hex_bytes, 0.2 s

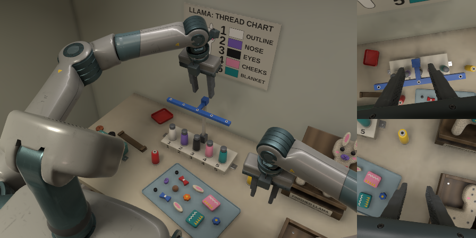R 245 774 542, 8 98 16, 88 0 -48, 43. L 82 630 877, 14 96 23, 84 1 -55, 53. Base. Camera 921, -1 65 76, 100 1 0

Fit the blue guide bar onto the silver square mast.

800800800800800800AA86317FD67A80280D8017DE800800800
